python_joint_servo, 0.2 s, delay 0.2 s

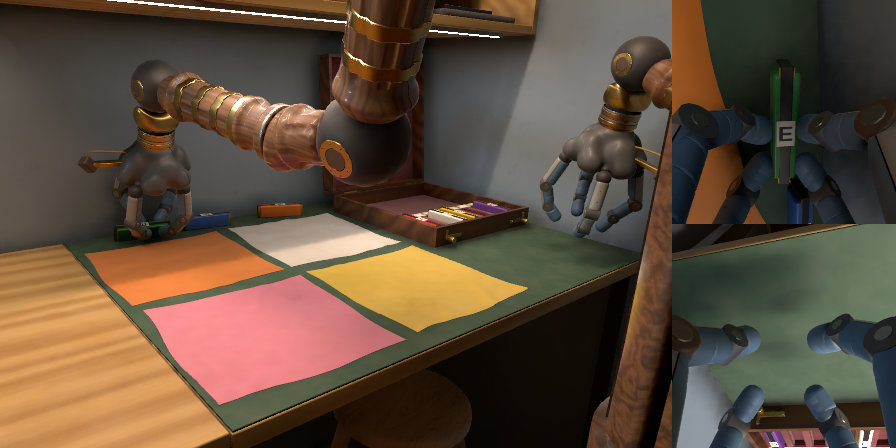R joints -19 -25 32 138 11 -98 -50, 405 -375 73, 27 -7 -96, 69 71 14, 60, tips 0 -40 179, 40 0 179, 0 40 179, -39 0 179. L joints -29 29 53 83 -15 -79 -156, 799 313 26, 39 2 -92, 61 74 28, 31, tips 0 26 176, 24 -1 175, 1 -24 175, -24 1 175. Torso joints 450. Base. Camera -223 471 324, 85 -46 -28, -47 -88 3
right.servo_j([-0.323, -0.443, 0.554, 2.400, 0.200, -1.718, -0.873])
right.gripper.move(0.060)
right.move_thumb(0.000, -0.040, 0.179)
right.move_index(0.040, 0.000, 0.179)
right.move_middle(0.000, 0.040, 0.179)
right.move_ring(-0.039, 0.000, 0.179)
left.servo_j([-0.511, 0.504, 0.921, 1.453, -0.254, -1.382, -2.731])
left.gripper.move(0.031)
left.move_thumb(0.000, 0.026, 0.176)
left.move_index(0.024, -0.001, 0.175)
left.move_middle(0.001, -0.024, 0.175)
left.move_ring(-0.024, 0.001, 0.175)
torso.move(0.450)
base.move(0.000, 0.000, 0.000)

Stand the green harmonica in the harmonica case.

right.move_thumb(0.000, -0.039, 0.179)
right.move_middle(0.000, 0.039, 0.179)
left.servo_j([-0.535, 0.483, 0.920, 1.517, -0.244, -1.427, -2.720])
left.gripper.move(0.016)
left.move_thumb(0.000, 0.023, 0.174)
left.move_index(0.019, 0.002, 0.172)
left.move_middle(-0.001, -0.019, 0.173)
left.move_ring(-0.018, -0.002, 0.172)
